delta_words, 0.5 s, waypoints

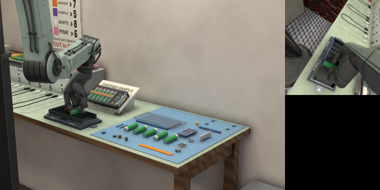R -246 560 1698, 21 92 -33, -66 39 64, 4, tips 22 39 129, 25 71 131, 8 54 76, -13 52 68. Camera 596, 0 28 96, 100 0 0

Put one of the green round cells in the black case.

R right 1 down 9 away 1 tipaway 5 tipright 4 close 4t501509496i501492496m500500501r500499500
